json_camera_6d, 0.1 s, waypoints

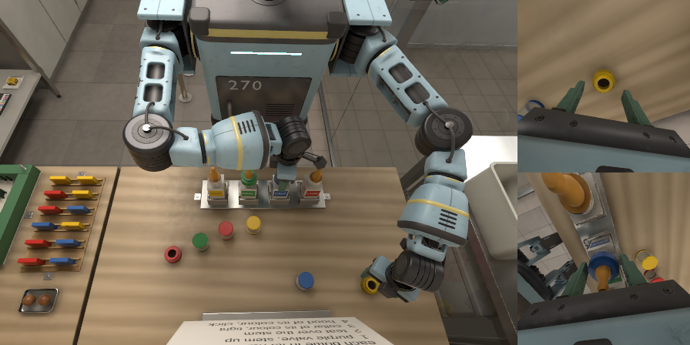R 70 16 817, -4 48 87, -8 87 -49, 58. L 328 308 762, -4 48 87, 78 56 -28, 68. Base. Camera 863, 4 -48 -88
{"right": {"position": [0.070, 0.016, 0.817], "rotation": [0.996, 0.088, -0.001, -0.077, 0.870, -0.486], "gripper": 0.058}, "left": {"position": [0.328, 0.308, 0.762], "rotation": [0.628, -0.669, 0.397, 0.777, 0.565, -0.278], "gripper": 0.068}, "base": [0.000, 0.000, 0.000]}

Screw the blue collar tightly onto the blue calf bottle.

{"right": {"position": [0.070, 0.016, 0.817], "rotation": [0.996, 0.092, -0.004, -0.082, 0.870, -0.486], "gripper": 0.039}, "left": {"position": [0.329, 0.307, 0.761], "rotation": [0.628, -0.668, 0.399, 0.777, 0.563, -0.282], "gripper": 0.068}, "base": [0.000, 0.000, -0.001]}
